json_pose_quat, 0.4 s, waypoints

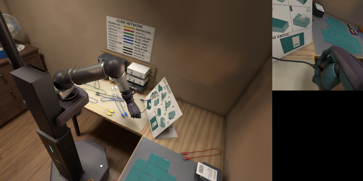R 300 -383 106, 12 -7 -99, -49 -87 0, 0, tips 17 36 106, 19 56 108, 6 45 63, -10 43 56, -22 42 51. Base. Camera -411 -650 997, 71 29 -64, 45 -89 9
{"arm": {"position": [0.300, -0.383, 0.106], "rotation": [0.017, 0.964, -0.255, 0.067], "gripper": 0.000, "thumb": [0.017, 0.036, 0.106], "index": [0.019, 0.056, 0.108], "middle": [0.006, 0.045, 0.063], "ring": [-0.010, 0.043, 0.056], "little": [-0.022, 0.042, 0.051]}, "base": [0.000, 0.000, 0.000]}

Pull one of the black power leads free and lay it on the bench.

{"arm": {"position": [0.284, -0.353, 0.010], "rotation": [0.017, 0.964, -0.256, 0.067], "thumb": [0.020, 0.052, 0.097], "index": [0.022, 0.040, 0.098], "ring": [-0.010, 0.043, 0.055], "little": [-0.021, 0.041, 0.052]}}
